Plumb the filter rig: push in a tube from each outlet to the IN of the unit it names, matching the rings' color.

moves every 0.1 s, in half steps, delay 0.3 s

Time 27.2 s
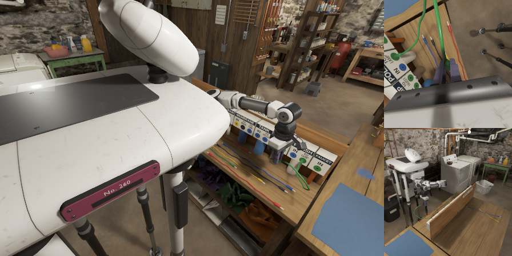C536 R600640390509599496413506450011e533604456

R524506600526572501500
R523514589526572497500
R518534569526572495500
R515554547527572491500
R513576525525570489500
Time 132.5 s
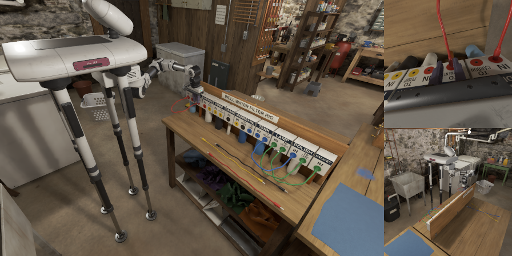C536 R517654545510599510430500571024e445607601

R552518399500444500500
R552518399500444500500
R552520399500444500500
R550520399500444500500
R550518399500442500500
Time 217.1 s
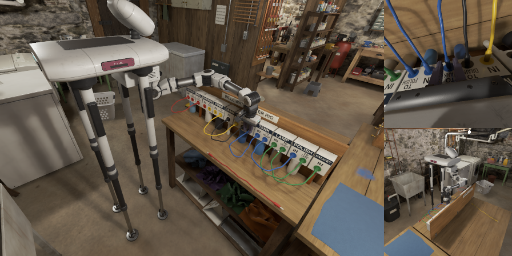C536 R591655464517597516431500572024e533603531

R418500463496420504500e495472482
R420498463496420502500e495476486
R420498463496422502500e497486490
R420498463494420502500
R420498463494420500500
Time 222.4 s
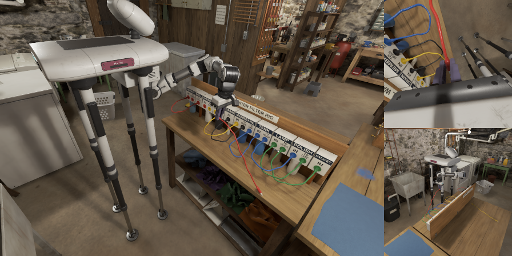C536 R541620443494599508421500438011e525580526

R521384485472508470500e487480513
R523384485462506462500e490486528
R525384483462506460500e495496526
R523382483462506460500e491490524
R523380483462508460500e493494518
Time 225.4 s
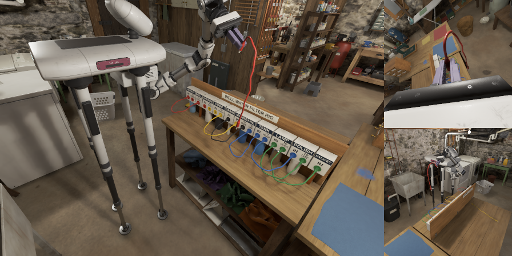C536 R550535430557556440419526447011e519572523

B488542446
B488544444
B487544444
B487543445
B488541448
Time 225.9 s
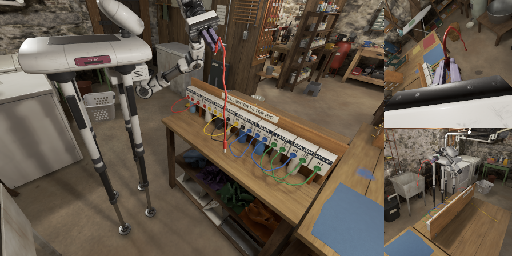C536 R522535416545556431411526463011e509572514

B489538452
B490533458
B492527465
B494520473
B496514482
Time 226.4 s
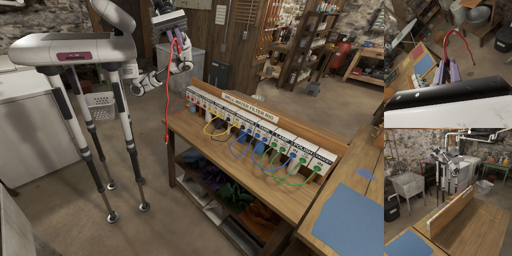C536 R491535408532556424406526480011e496572506

B498507491
B499503496
B499503495
B498507490
B497512485
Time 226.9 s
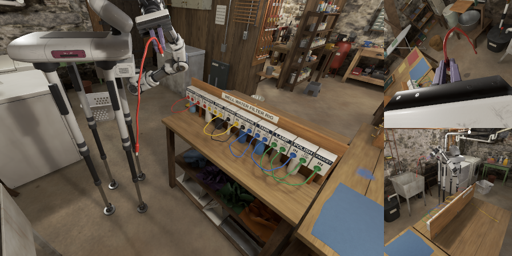C536 R478535406526556422404526486011e490572503

B497517480
B496521475
B496524470
B495526466
B495529462
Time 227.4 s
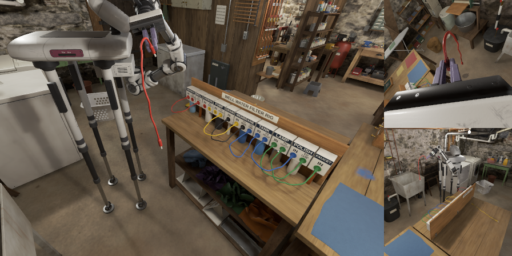C536 R472535405523556421404526490011e487572502

B494533458
B494536455
B494539452
B493541449
B493543445
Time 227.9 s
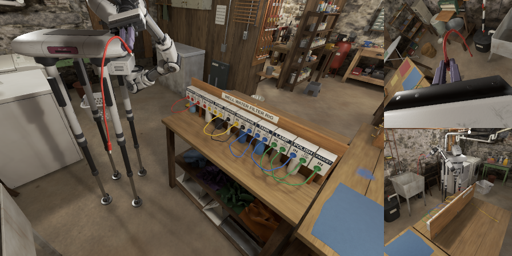C536 R450535405512556418403526504011e479572500

B493544443
B493545441
B493547440
B493548439
B492549439
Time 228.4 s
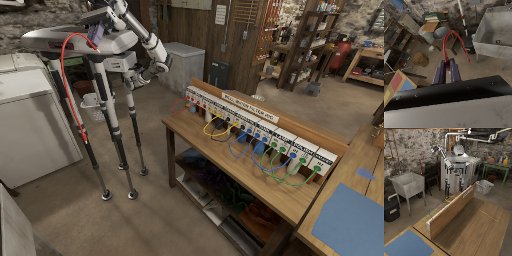C536 R423535410498556417405526520011e467572498

B492549438
B492549438
B493549438
B493548440
B493547441
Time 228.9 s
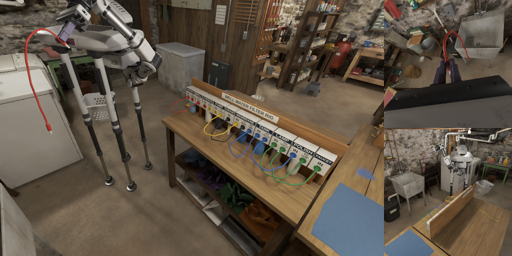C536 R391535422481556420412526539011e452572499

B493545442
B493544444
B493542447
B493540450
B494537452
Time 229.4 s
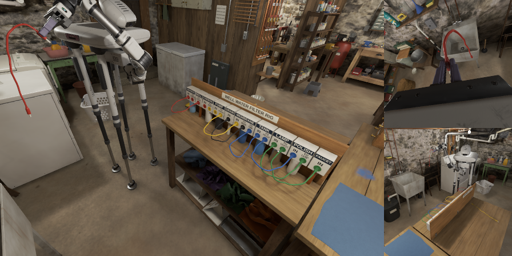C536 R359535442463556426423526559011e438572502

B494534455
B495532459
B495529464
B495526468
B496522472
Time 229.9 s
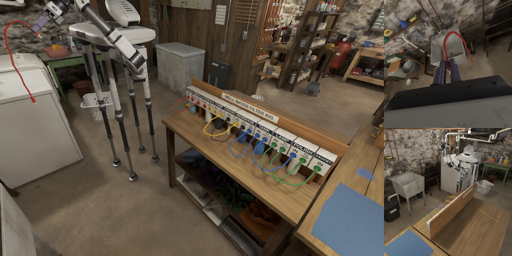C536 R341535460452556433433526570011e427572508

B497518476
B497514481
B497511486
B498507491
hold
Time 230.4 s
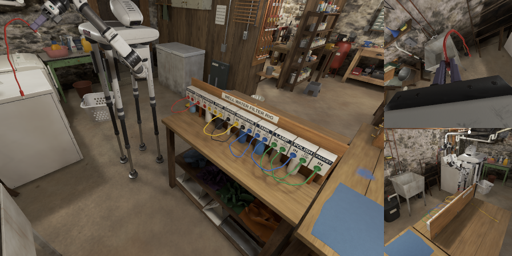C536 R330535475444556439442526577011e421572512

hold
hold
hold
hold
hold
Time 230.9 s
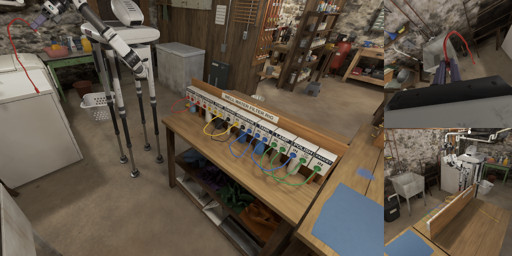C536 R328535477443556440443526578011e419572513

hold
hold
hold
hold
hold
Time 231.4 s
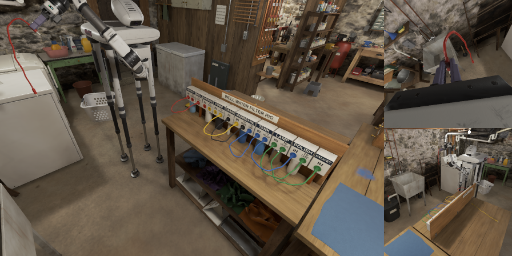C536 R328535477443556440443526578011e419572513

hold
hold
hold
hold
hold
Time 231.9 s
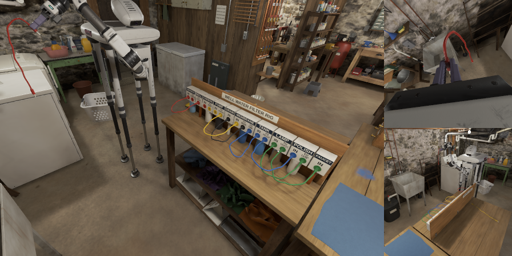C536 R328535477443556440443526578011e419572513

hold
hold
hold
hold
hold
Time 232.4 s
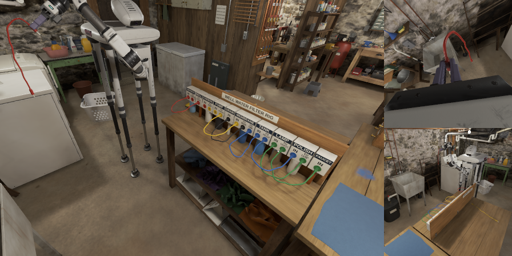C536 R328535477443556440443526578011e419572513

hold
hold
hold
hold
hold
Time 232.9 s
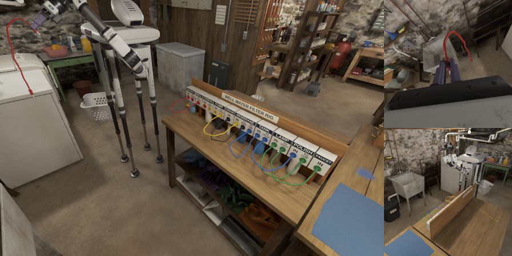C536 R328535477443556440443526578011e419572513

hold
R535506478493502488500
R573510456487504473500
R604516436484506463500e552504507
R614516432482506459500e554506509
R620518431482506459500e558508509
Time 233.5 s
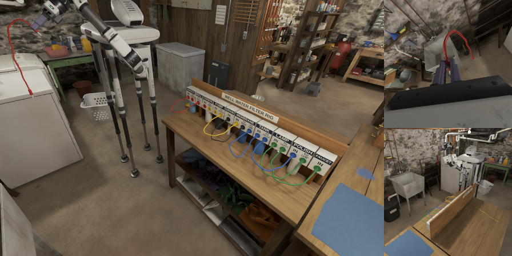C536 R332536475445557439446531578011e421572513

R626516435484504459500e559506513
R630518441486504461500e561506517
R631518447486502461500e563508520
R633516455488500465500e565512522
R636514466490498467500e567512526
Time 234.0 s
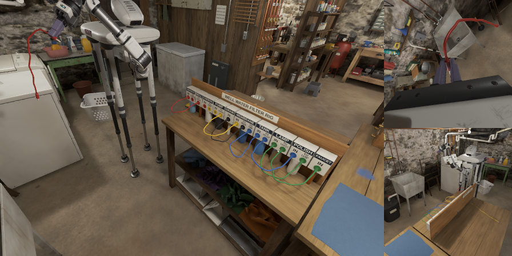C536 R361540458463564433465558574011e435574515

R640516476496496472500e566512530
R639516486499492476500e562510532
R639518492503490478500e560510535
R638518500503490478500e558510537
R640516506505490478500e556510541
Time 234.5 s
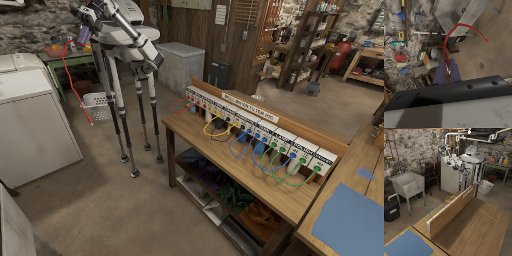C536 R396544449482567428483570569011e451576521

R639516514505490478500e554508543
R639516522507490478500e552508545
R639516528507492480500e551510547
R636516534509494480500e549510551
R634516540511494481500e547504559
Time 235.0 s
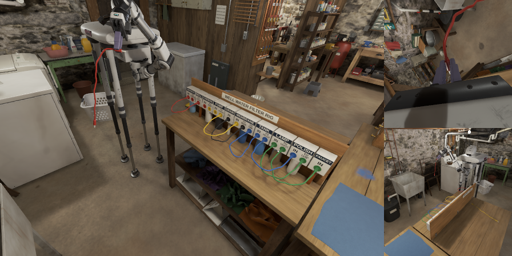C536 R427548450499571429490570570011e466579531

R630516547511494479500e548492575
R627516555513496479500
R625516563515500479500
R622518567515502479500
R620518571517502479500e530498578
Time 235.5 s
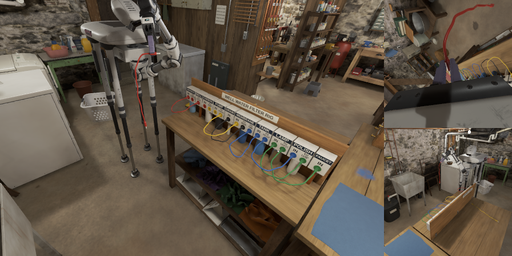C536 R462552458516575435498566575011e479580545

R616518575519504479500e523492581
R612526576523504483500e520500571
R600544574527506489500e521510557
R569582554536504506500e514508541
R534614534543504520500e507500526
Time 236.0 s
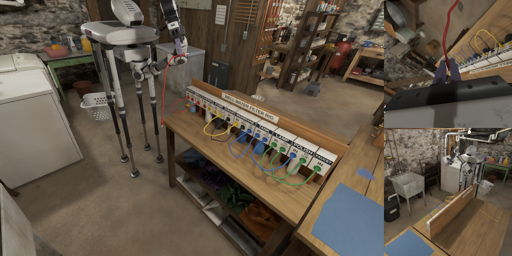C536 R495557477530579447512552585011e487580565

R507630518546502531500e502504504
R495630514544500533500e502508492
R491626516544498533500e501508486
R493618520540494530500e503512490
R498614534527486524500e511516525
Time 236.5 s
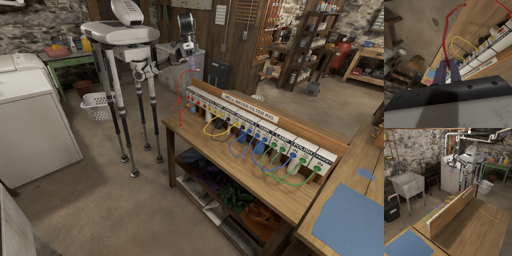C536 R507582488518595476511523597011e490581574

R503612550513476513500e523530561
R510610571504466504500e527540592
R510606579500460500500
R505608580500450496500
R500610574503440490500
